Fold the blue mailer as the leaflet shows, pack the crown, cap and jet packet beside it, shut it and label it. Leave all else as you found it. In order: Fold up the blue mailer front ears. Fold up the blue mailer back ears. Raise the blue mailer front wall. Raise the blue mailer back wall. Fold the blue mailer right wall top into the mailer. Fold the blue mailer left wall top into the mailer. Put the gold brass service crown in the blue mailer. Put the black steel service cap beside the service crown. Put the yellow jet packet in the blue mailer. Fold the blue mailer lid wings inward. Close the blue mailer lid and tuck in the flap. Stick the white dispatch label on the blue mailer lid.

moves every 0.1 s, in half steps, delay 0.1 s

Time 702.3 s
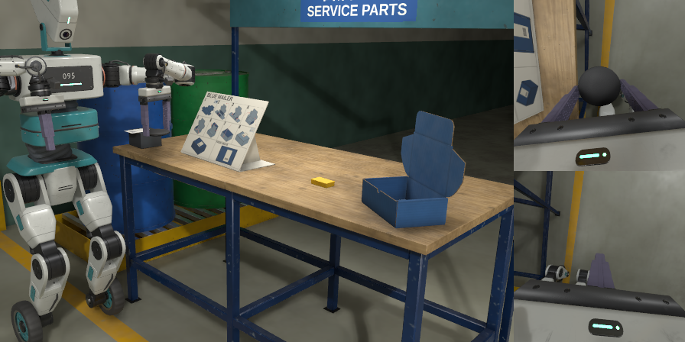C515 R333594665513599488432500427000e253528649 L403595736500600501444501417099e424544806

L457506398498510500500
L457508400498510500500
L457508400498508500500
L457508400498508500500
L457508400498510500500
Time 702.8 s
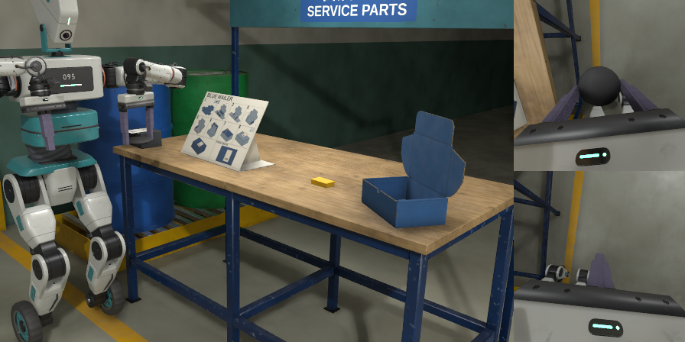C515 R333594665513599488432500427000e253528649 L391598708500600501437501422099e416544777

L457508400498510500500e447492411
L457506398498510500500e439490415
L461506406498508500500e436490421
L477504441e458498454
L493500478496502500500e489500491
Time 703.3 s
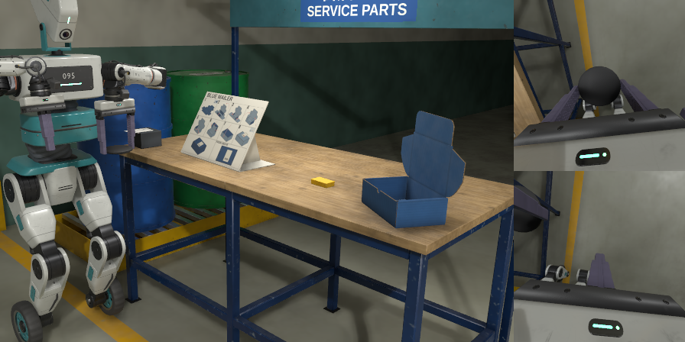C515 R333595665513599489432500427000e253527649 L381600685500600501432501427099e401543756

hold
hold
hold
hold
L502500502
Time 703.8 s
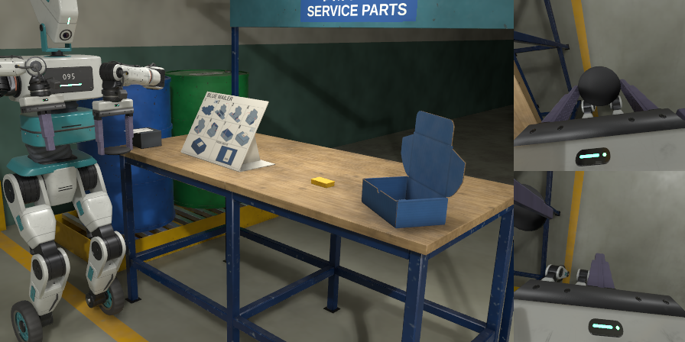C515 R333594665513599489432500427000e253528649 L381600684500600500431499427099e401543756

L502500500
hold
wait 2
B501500500
B504500500
B509500500
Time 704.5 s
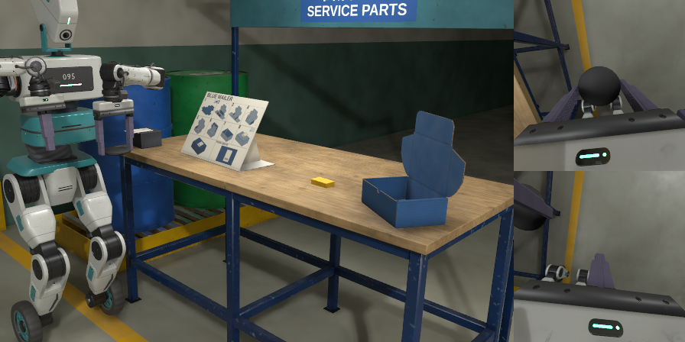C515 R334594665513599489432500427000e254528649 L381600684500600500431500427099e402543756

B514500500
B519500500
B524500500
B528500500
B532500500
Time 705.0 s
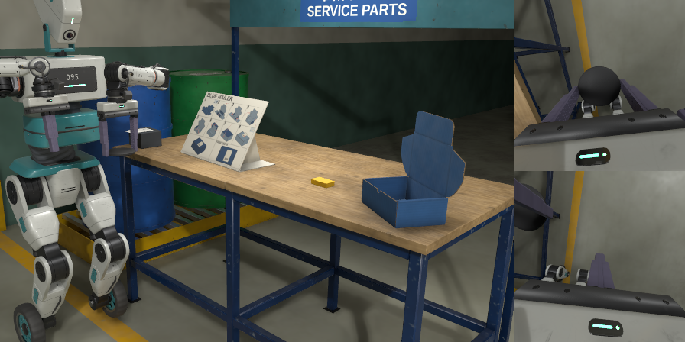C515 R341594658513598488432500427000e262528641 L388600678500600500431500427099e410543748

B537500500
B541500500
B545500500
B548500500
B552500500
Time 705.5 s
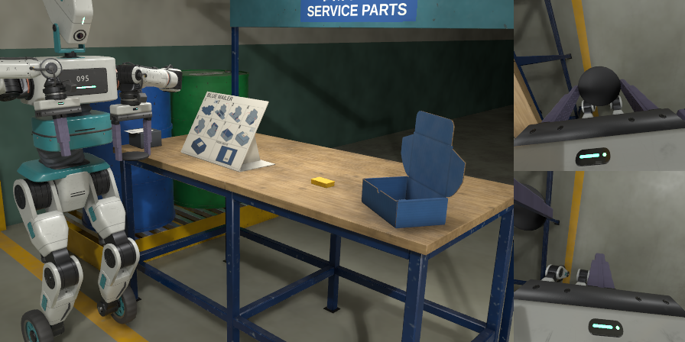C515 R356594643513598488432500427000e278528625 L404600662500600500431500427099e426543732

B555500500
B559500500
B561500501
B564500501
B566500500
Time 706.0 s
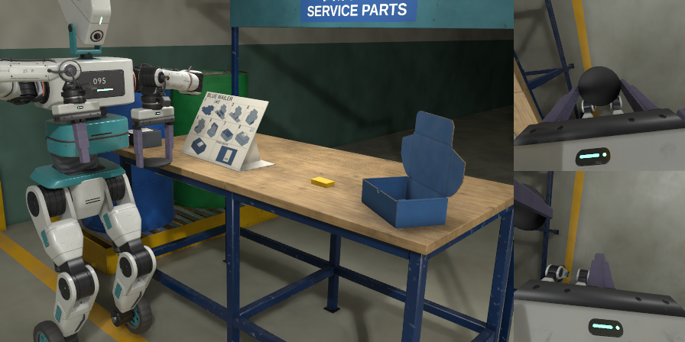C515 R379594621513599489432500426000e302528603 L427600641500600500431500427099e450543710

B569500500
B570500500
B572500500
B573500500
B574500500
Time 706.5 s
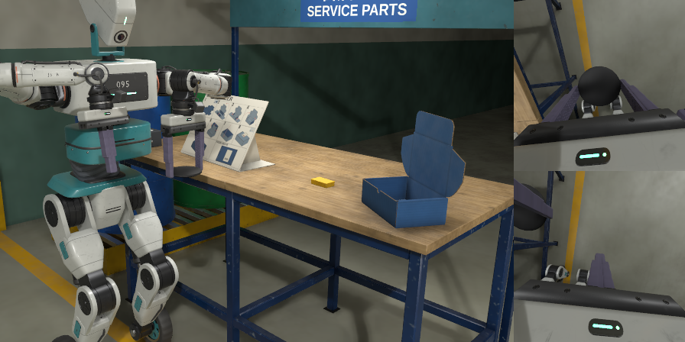C515 R407594595513599489432500427000e330528576 L455600614500600500431500427099e478543683

B575500500
B575500500
B575500500
B574500500
B574500500
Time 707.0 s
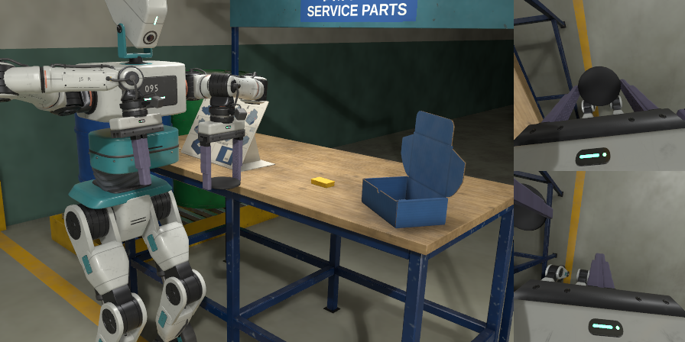C515 R436594567513599489432500427000e359528548 L484600586500600500431500427099e507543655

B573500501
B572500501
B570500500
B569500500
B567500500
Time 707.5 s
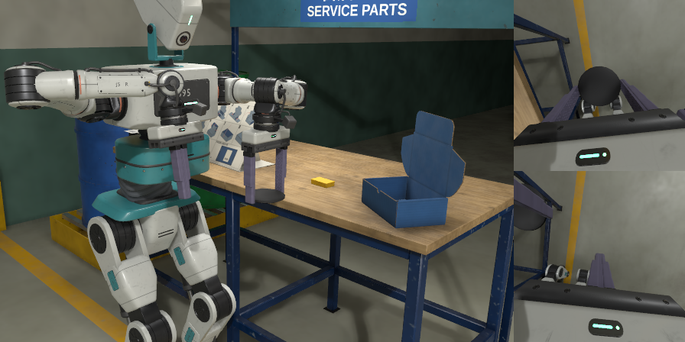C515 R465594539513599489432500426000e388528521 L513600559500600500432499427099e535543628

B564500500
B561500500
B559500500
B556500500
B552500500
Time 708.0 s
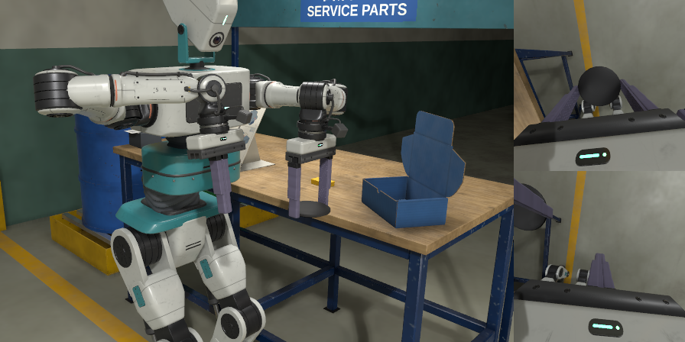C515 R490594516513599489432500426000e412528498 L537600535500600500432500427099e559543605

B548500500
B545500500
B541500500
B537500500
B533500500
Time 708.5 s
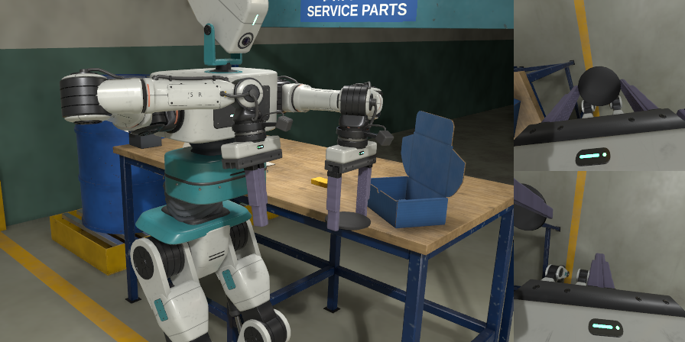C515 R508594499513599489432500426000e429528481 L556600518500600500432500427099e577543589

B528500500
B523500500
B519500500
B515500500
B510500500
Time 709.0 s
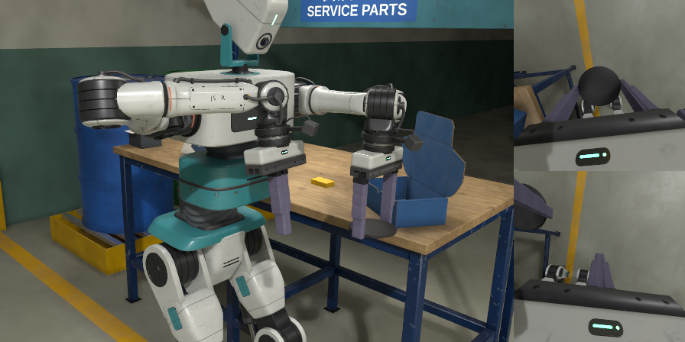C515 R517594489513599489432500426000e438528473 L565600509500600500432500427099e585543580

hold
B501500503
L498498502500500498500 B500500510
B500500519
B500500529
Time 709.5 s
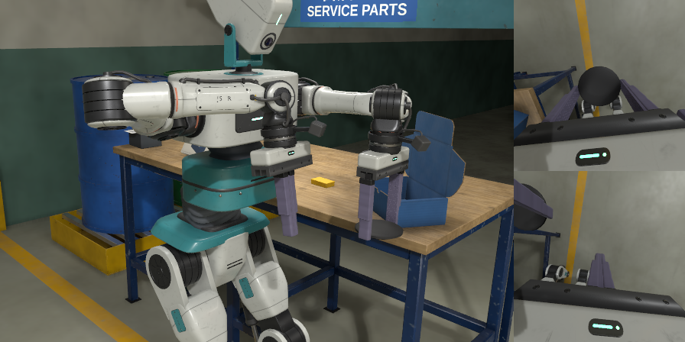C515 R521594489513599489434500425000e442528471 L568600509500600500433500426099e587543583

L502498502 B500500538
R502500502 B500500547
B500500554
B500500561
L500498502 B500500567
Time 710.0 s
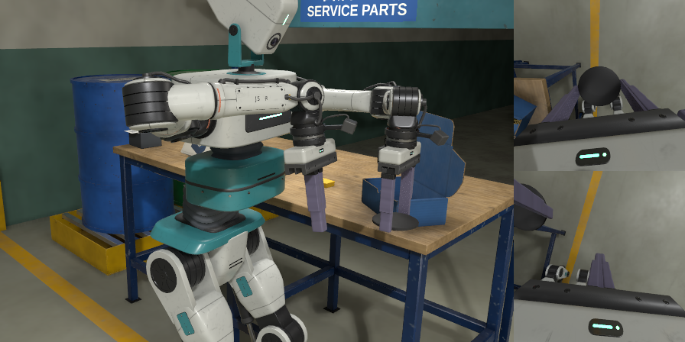C515 R539594498515599491447500415000e467528466 L582600526500600500447500416099e588543603

B500500572
B500500576
B500500579
B500500580
B500500581
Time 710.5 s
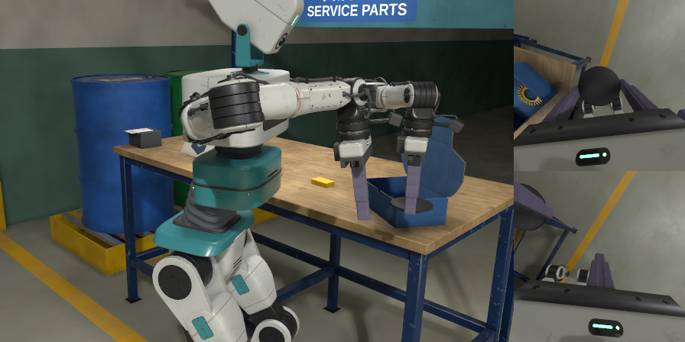C515 R565594518516599496473500404000e506528468 L599600557500600500472500404099e583543634

B500500580
B500500578
B500500575
B500500571
B500500566
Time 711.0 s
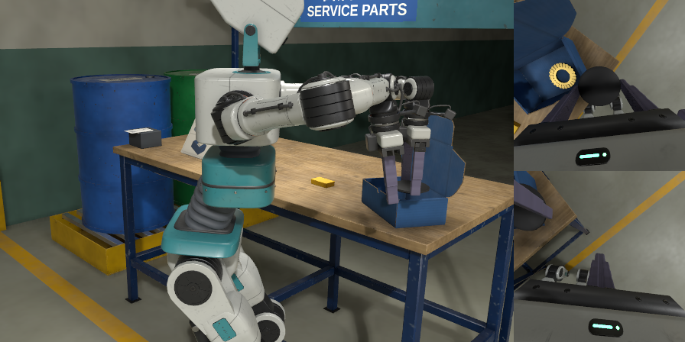C515 R585594547517599501503500400000e542528481 L606600594500600500502500400099e568543662

B500500560
B500500553
B500500544
L500498498 B500500536
B500500527
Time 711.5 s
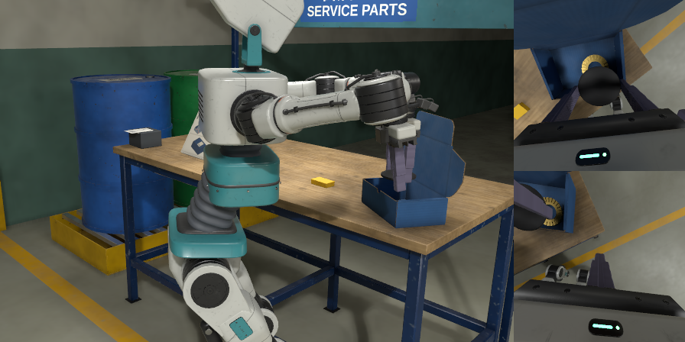C515 R594594569517599504523500403000e564528495 L604600619500600500522500402099e555543677

B500500518
R500500498 L500498498
hold
hold
hold
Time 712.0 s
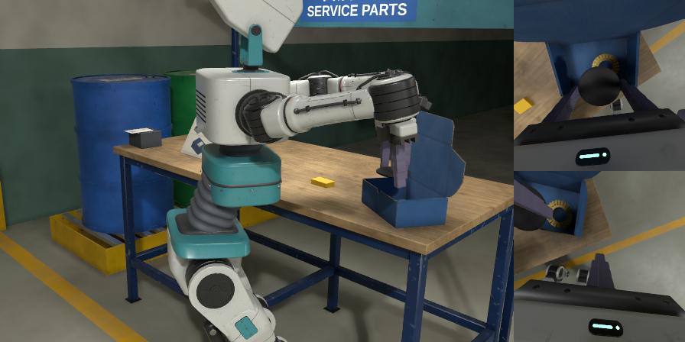C515 R595594573516599505527500404000e567528497 L603600624500600500526500403099e553543679

hold
L525526483500506500500
L548556465500510500500
L537578472
L514584491
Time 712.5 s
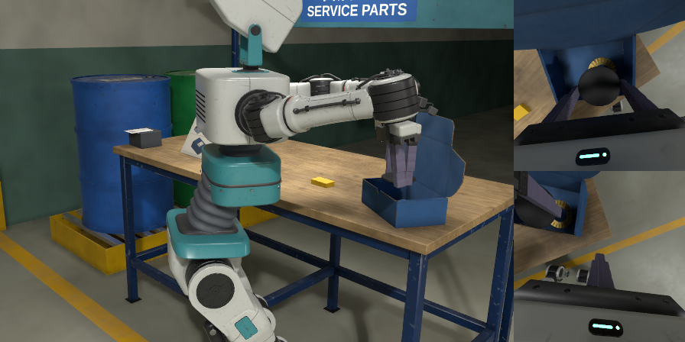C515 R595594573516599505527500404000e567528497 L609608620499600500522500402099e554548670

L502580500
L500570500
L500548498
L500528500500500500510
L500512502
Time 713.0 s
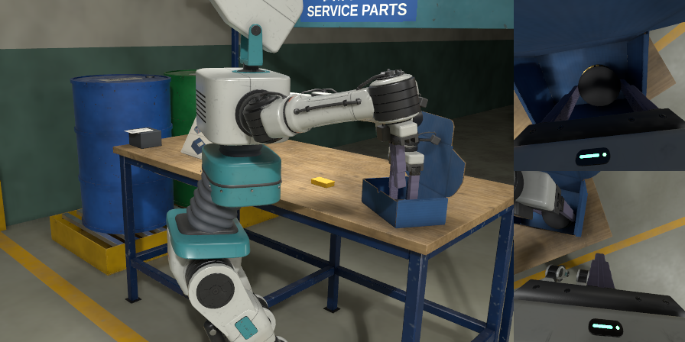C515 R595594574516599505527500404000e567528497 L610626619500600500522500402099e554557669

L500504500500500500514
hold
hold
hold
hold
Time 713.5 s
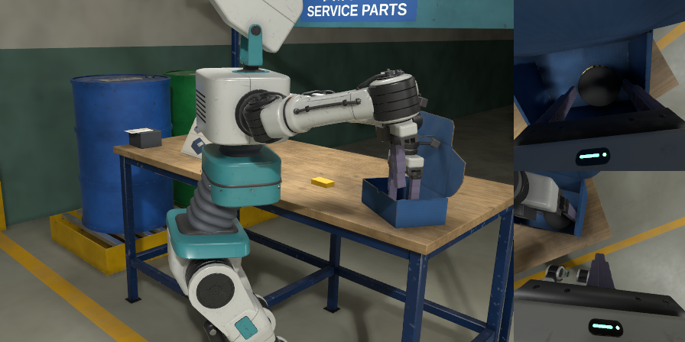C515 R595594574516599505527500404000e567528497 L610627620500600500522500402113e554557669

hold
L500454500e500470508
L498410502500502500497e504450508
L493396514500506500500e499446524
L481410529500512500500e494456542
L467442556498522498500e484478579
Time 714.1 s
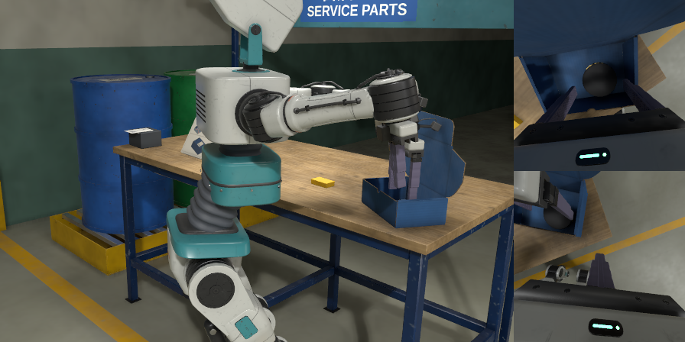C515 R595595573516599505527500404000e567528497 L609610622501600500519500402113e554547675

L454474579498530496485e471494606
L447496591498534496500e458506612
L445500591498536496492e450506609
L445502591498536496500
L445502591500536496493
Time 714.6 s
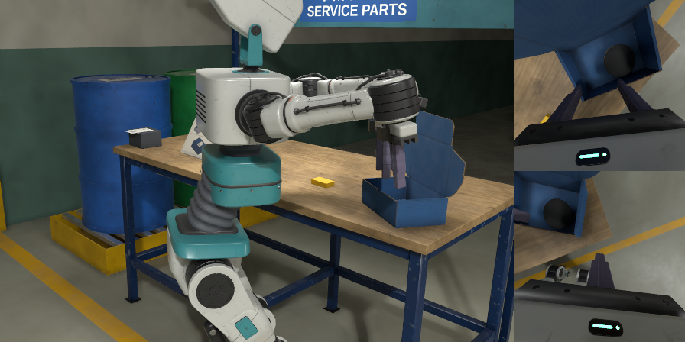C515 R595594574516599505527500404000e567528497 L596604643506600497489498401087e542547704

L445502591500536498500
L445504591498536498494
L447506591498536496500
L447508589498534496500
L446514587500534496500e407500559
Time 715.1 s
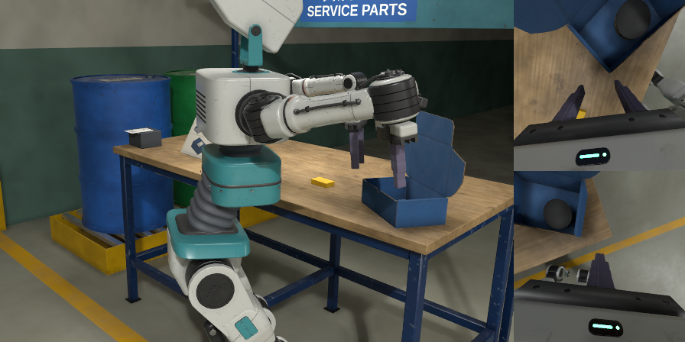C515 R595594574516599505527500404000e567528497 L581605668509599493457498410074e519550726

L446520587500534496500
L446526587500534496500
L446530587498534496497
L448530587498534496500
L452528581500532496500
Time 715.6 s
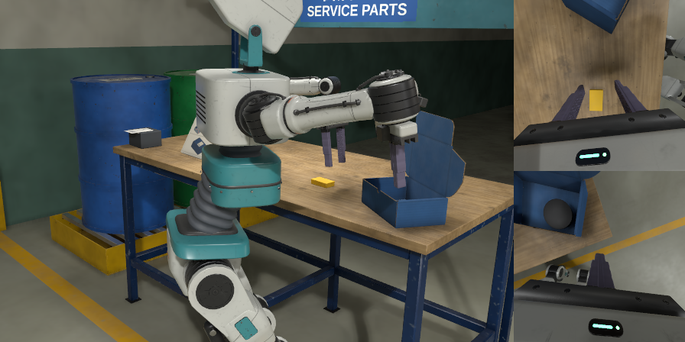C515 R595594574516599505527500404000e567528497 L567611692511599488431499428074e492551737

L469518550500520498500
hold
L500500500502502500500
hold
hold
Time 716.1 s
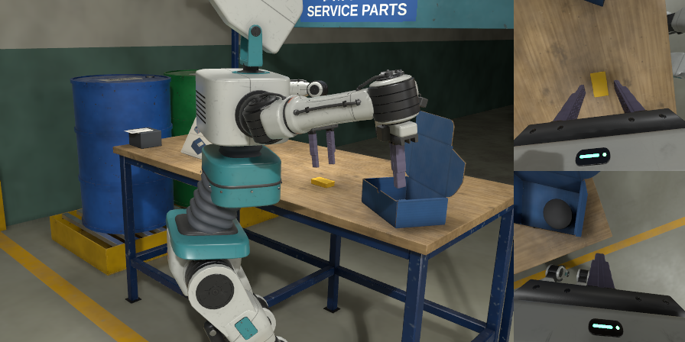C515 R595594573516599505527500404000e567528497 L562614700511598486422500437071e485551738

hold
hold
L502532502500498500500
L504562502
L504570502
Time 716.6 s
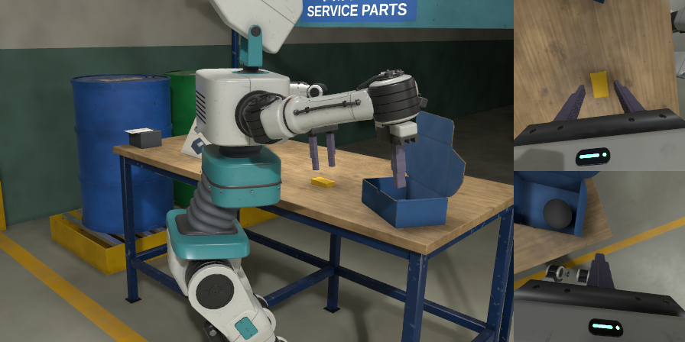C515 R595594574516599505527500404000e567528497 L562621700511599487423500437071e485552738

L502562500500498500497
L500544500
L500526500
hold
L500502500
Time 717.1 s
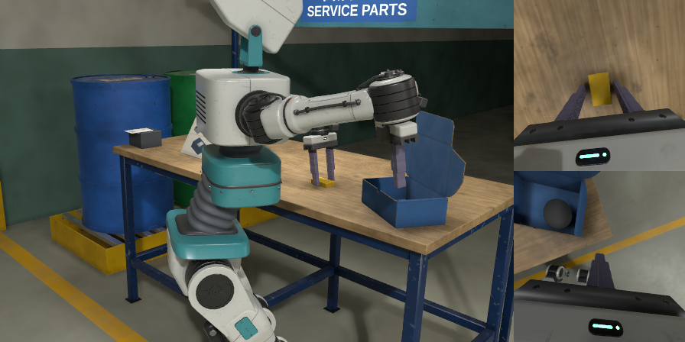C515 R595594574516599505527500404000e567528497 L562631701511599487423500436068e486555737

hold
L500500500500500500497
hold
L500500500500500500497
hold
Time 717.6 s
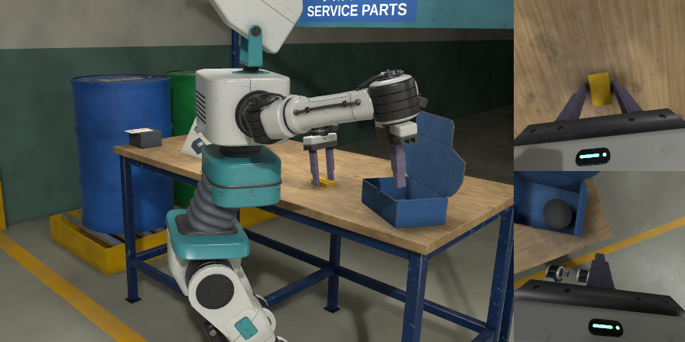C515 R595594574516599505527500404000e567528497 L562631701511599487423500436062e486555737

L500500500500500500497
hold
hold
hold
L500500500500500500497
hold
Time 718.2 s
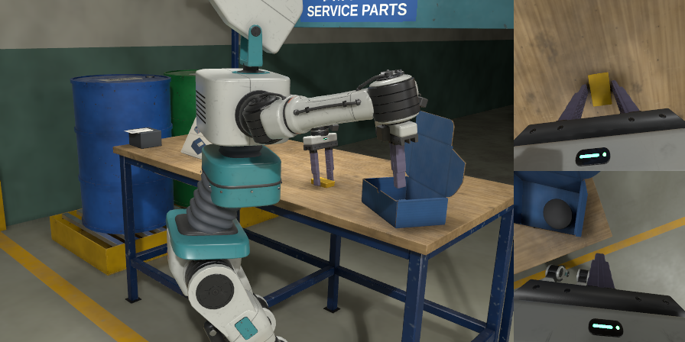C515 R595594574516599505527500404000e567528497 L562631701511599487423500436056e486555737

L500500500500500500497
hold
L500500500500500500497
hold
L500500500500500500497
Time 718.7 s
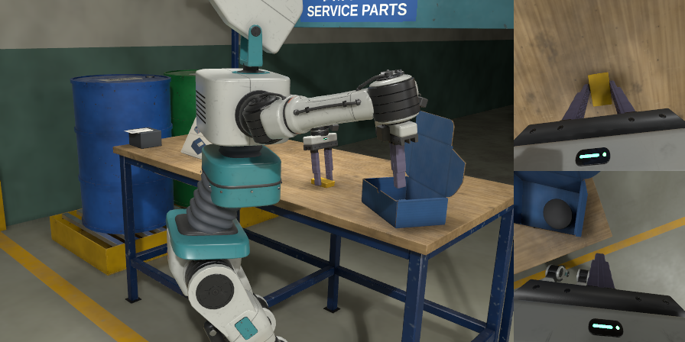C515 R595594574516599505527500404000e567528497 L562631701511599487423500436050e486555737

hold
L500500500500500500497
hold
L500500500500500500497
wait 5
L502466498500502500500e498484502
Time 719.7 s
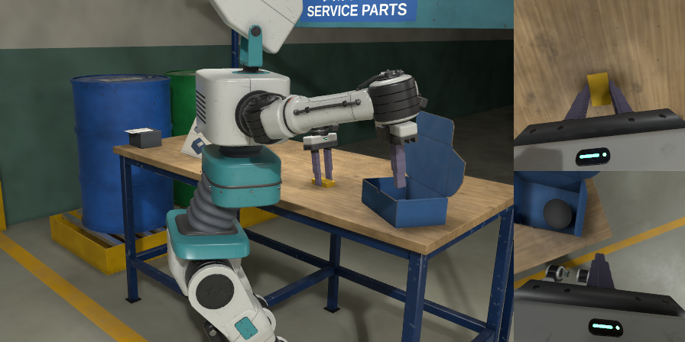C515 R595594574516599505527500404000e567528497 L562631701511599487423500436044e486555737

L506432492
L521424471500506498500
L535436448500512498500
L547444435502516498500
L550448431502516498500
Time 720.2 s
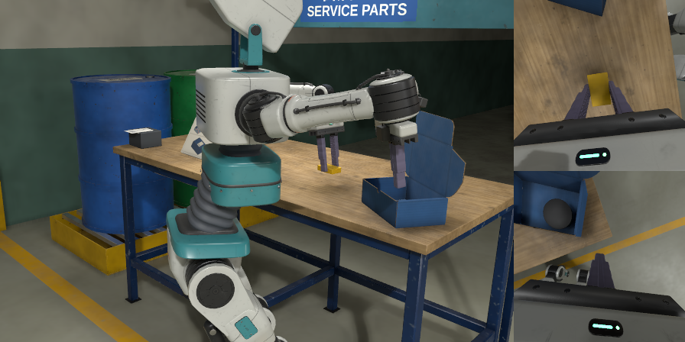C515 R595594574516599505527500404000e567528497 L569614691511598486418502443044e496552736

L552452427500516498500
L552458425500518498500e584488468
L554470423502518498500e584488462
L556484421502518498500e580490458
L558494421500518498500
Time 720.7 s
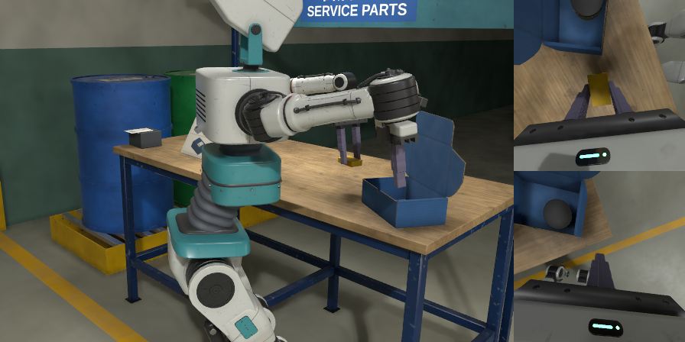C515 R595595574517599505527500404000e567528497 L584604670510598486410503457044e519549726

L558498419500518496500
L558498419502520496500
L558500419502520496500
L558500419500518496500
L552500425500516496500
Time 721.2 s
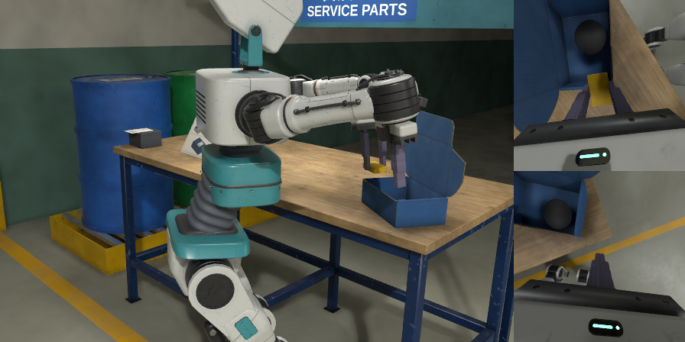C515 R595594574517599505527500404000e567528497 L599604648510598485404505474044e538549709

L532500452500510496500
L511500483500504498500
hold
L500500502500500498500
hold
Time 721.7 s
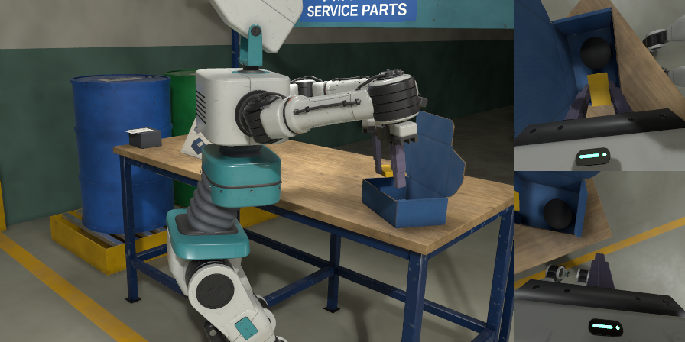C515 R595594574516599505527500404000e567528497 L604604642510598485403507479044e542549703

hold
L500534502e498512502
L500566502e496528502
L500580502e496532502
L500578500
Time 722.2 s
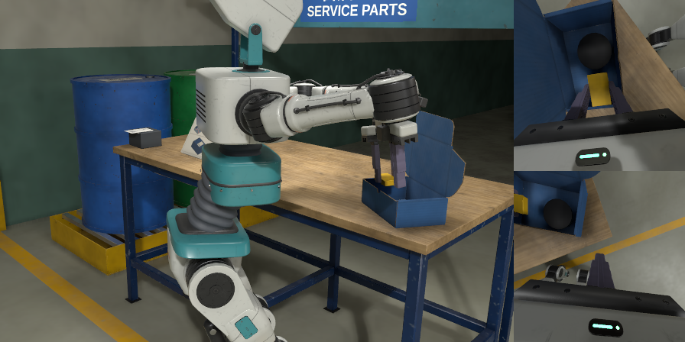C515 R595594574516599505527500404000e567528497 L604615642510598485403507479044e542554703

L500570500
L500556500
L500540500
L500526500
L500512500
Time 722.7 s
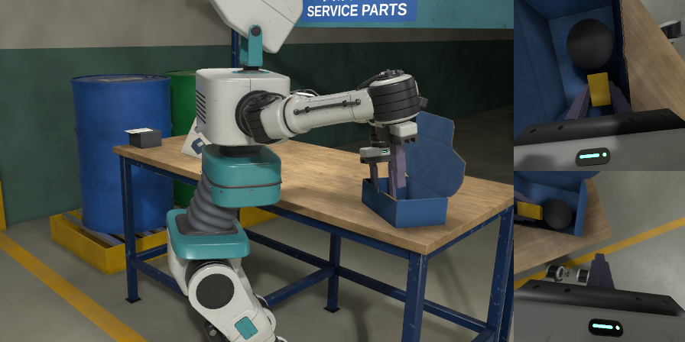C515 R595594574517599505527500404000e567528497 L604629642511598485403507478044e541561703

L500502500500502500511
hold
hold
hold
L500500500
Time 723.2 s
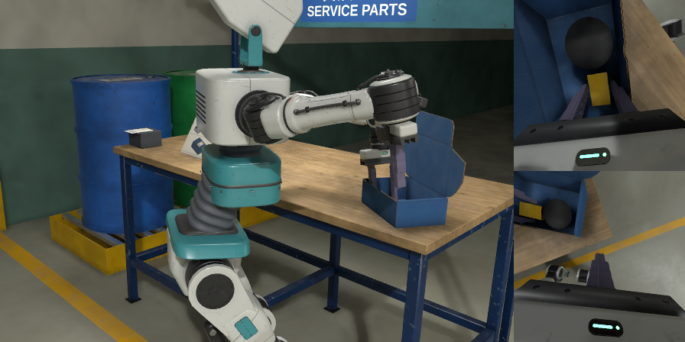C515 R595594574516599505527500404000e567528497 L604629642511598484402507479055e541561703

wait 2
R513480515 L500454500
R528460533500502498500 L500408500500498500500
R534450540 L500388504500496500500
R532450540500502498500 L498398506500492502497e504448502
R530456536 L499422512500480504500e500456504
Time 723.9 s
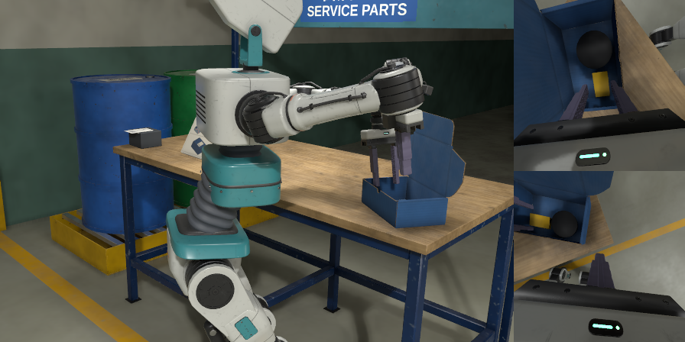C515 R601585581517598505526500403000e571523505 L604608643511598485403507476055e542551704

R526464529500502498500 L495454522498470506500e496474508
R521472523 L495478528498464506497e493486512
R517474521 L495488526500462506494
R515476519 L495492524500464506500
R515478517502502498500 L495494526498464506500
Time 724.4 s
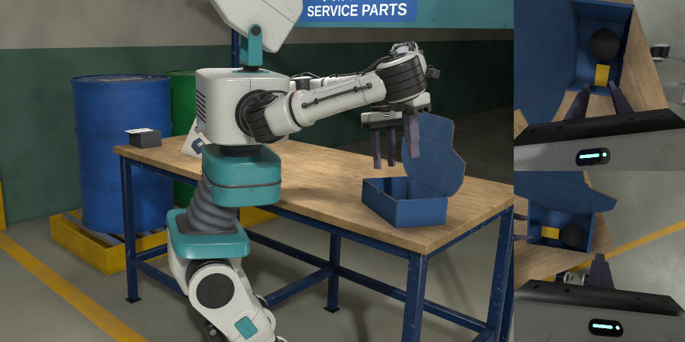C515 R607577588518598504525500403000e574519513 L602601649510599488416502446046e540547707

R515478517 L495494526498462506500
R515478519 L493494526500462506495
R515478519 L493492526500464506500
R515478517500502500500 L495494526500464506500
R517478517 L495494526500464506500
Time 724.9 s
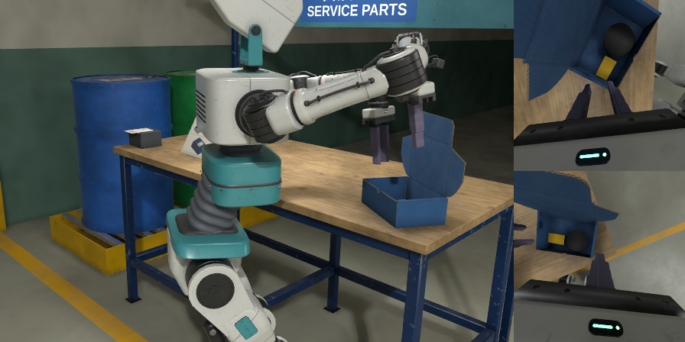C515 R611570593519598505524500403000e575516519 L601599656509599490439497421041e538546709

R517478517 L495492526498462506495
R515478517500500498500 L495492526498462506500
R515478519e499482524 L493494526500464506497
R515478519500502498500 L493494526500464506500
R515478517 L495492526498464506500
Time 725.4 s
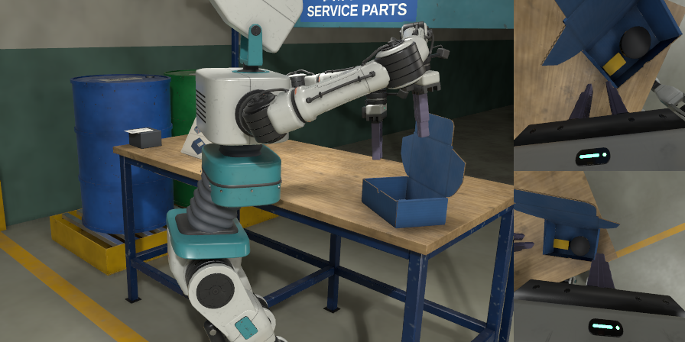C515 R615564598519598504523500403000e575513526 L599597664506600492471494404033e535545712

R515478517 L495492526498464506500e494490506
R517476519 L493494524500464506494e494488506
R517476521500502498500 L495494526500462506500e494492506
R521476525 L502494530498462506489
R536474536 L516494535498466506500
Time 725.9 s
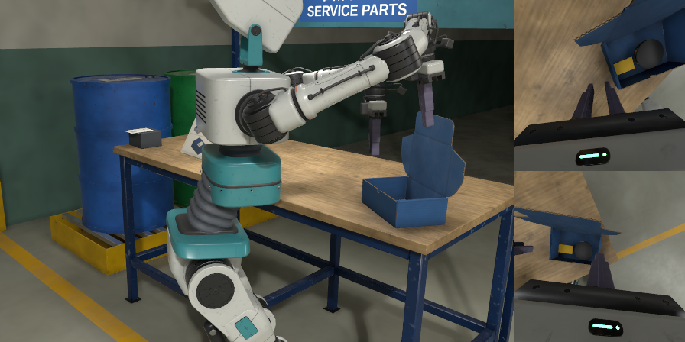C515 R620558603520598504522500402000e576510534 L599595671503600493506493400016e534543714

R549474550 L530496540496470506484
R555478557 L544500540496482502500
R557482557 L552502535496494500500
R549486548 L545502526498498498500
R525492525 L525500515
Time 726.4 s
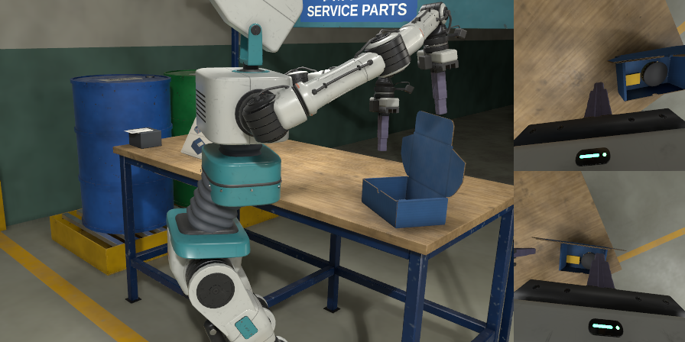C515 R634552617519598504522500402000e575511560 L609595681501599490521489403000e538543709

hold
R502498498
hold
hold
R502514502
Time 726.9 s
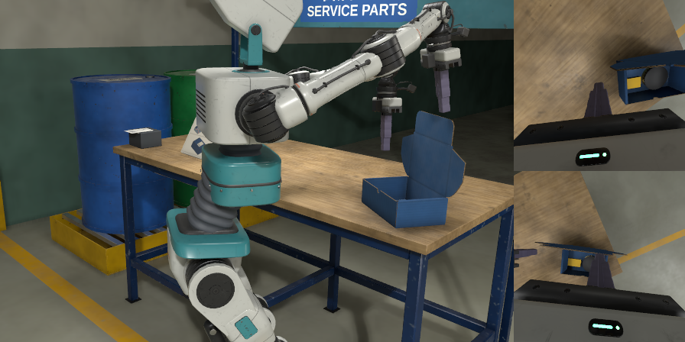C515 R634552618520598504522500402000e575511561 L610595681502599490521490403000e538542709

R504526502
R504528502
R500518500
R488510499
R478506495e500492470
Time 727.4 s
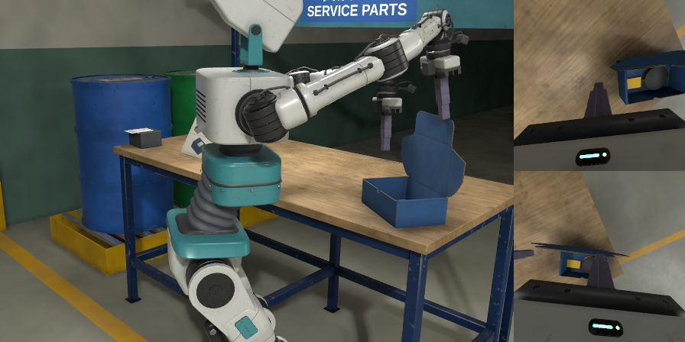C515 R634557618521598504522500402000e577513558 L610595681502599490521490403000e538542709

R470508494
R468512492
R466518492
R462524492
R459534490 L502502500
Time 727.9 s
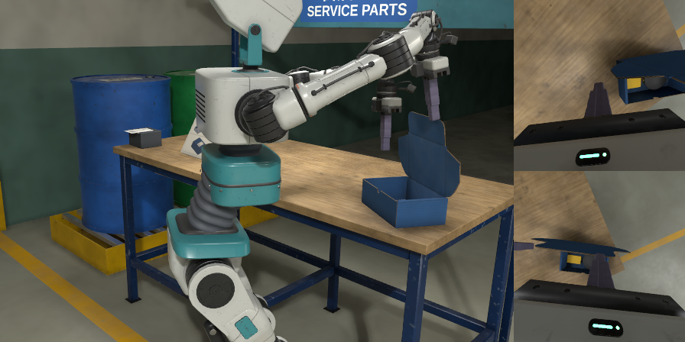C515 R625558616522597505521500402000e577511548 L610595681503599490521490403000e538543709

R459546490
R462562492
R470576494e509522474
R482576495e509522482
R492570498e509524487
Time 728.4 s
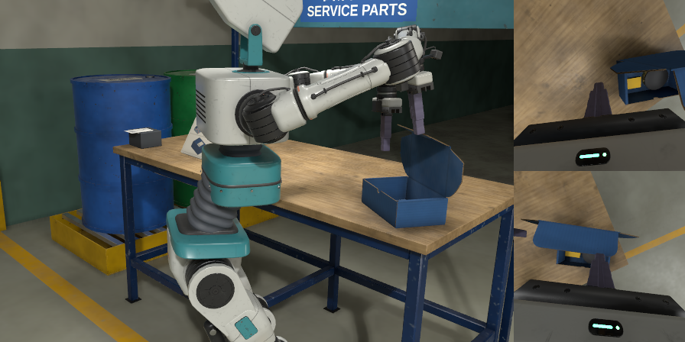C515 R616571614521598505522500402000e578514540 L610595681502599490521490403000e538543709

R506568502e512528497
R522566505e512530505
R534558508e511528513
R541546510
R528526507
